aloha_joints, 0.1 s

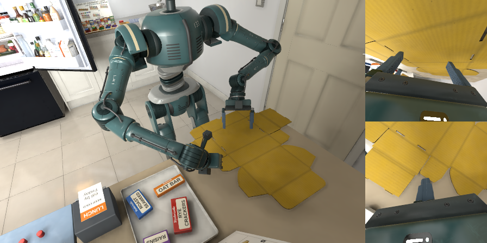R joints 63 38 -80 73 111 -69 70, 490 -132 901, -18 59 -79, 75 60 27, 0. L joints 47 51 -87 129 19 -55 53, 381 90 899, 50 -39 -77, 61 79 0, 110. Torso joints 474. Base. Camera 866 -446 1513, -69 36 -63, 52 85 -8
[0.827, 0.898, -1.523, 2.243, 0.336, -0.965, 0.928, 1.00, 1.104, 0.671, -1.403, 1.281, 1.935, -1.203, 1.217, 0.00, 0.474, 0.000, 0.000, 0.000]

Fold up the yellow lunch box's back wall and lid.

[0.767, 0.849, -1.543, 2.238, 0.212, -0.941, 0.927, 1.00, 1.034, 0.657, -1.325, 1.158, 2.098, -1.236, 1.207, 0.00, 0.474, 0.000, 0.000, 0.000]
